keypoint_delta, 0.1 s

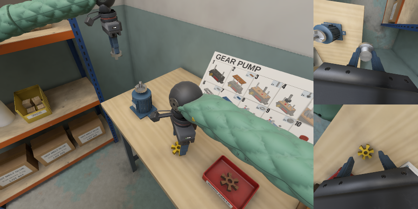R 71 467 299, 0 100 0, -18 0 98, 73. L -200 284 684, 0 100 0, -51 0 86, 33. Camera 520, -2 68 73, 100 2 0

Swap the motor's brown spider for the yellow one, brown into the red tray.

R500523499 L500499500517501472483501528
